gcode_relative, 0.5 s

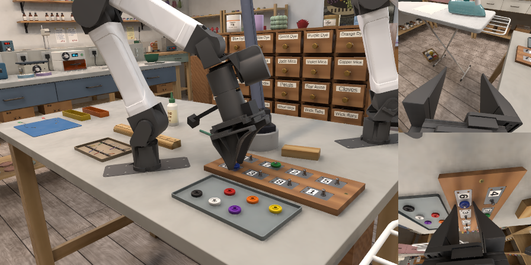R 153 -113 26, 28 25 -93, -68 74 -1, 35. L 273 360 114, 82 -39 -41, -50 -85 -19, 75. Camera 783 -287 290, -95 15 -29, 17 98 -5

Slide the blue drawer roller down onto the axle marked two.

T1 G91 G1 X0.0 Y0.7 Z0.0 A0.0 B0.0 C0.0 S22.9
